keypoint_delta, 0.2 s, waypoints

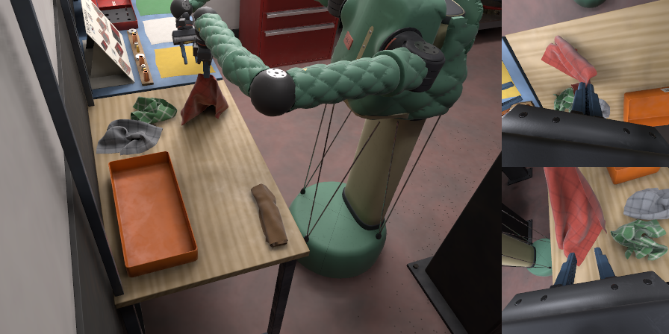R -190 982 1537, 22 72 -66, -95 0 -31, 34. L -113 916 1351, -1 100 1, -8 1 -100, 3. Base. Camera 2011, 4 72 70, 100 -5 0

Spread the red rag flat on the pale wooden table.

R504503495502494494502494494 L504477484497499495505499502 B500500500
